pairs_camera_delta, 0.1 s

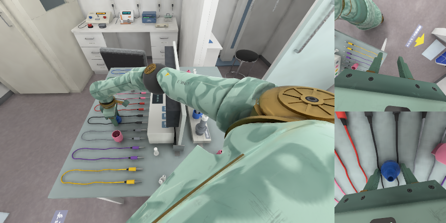R -279 43 692, -2 65 76, 18 75 -63, 57. L -407 223 130, 0 63 77, -97 20 -17, 42. Base. Head -45 50. Camera 574, 0 -64 -77

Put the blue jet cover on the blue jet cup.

R: position x=+0 y=+0 z=+0 rotation rx=+0.0 ry=+0.0 rz=+0.0 grip=-16 | L: position x=+0 y=+0 z=+0
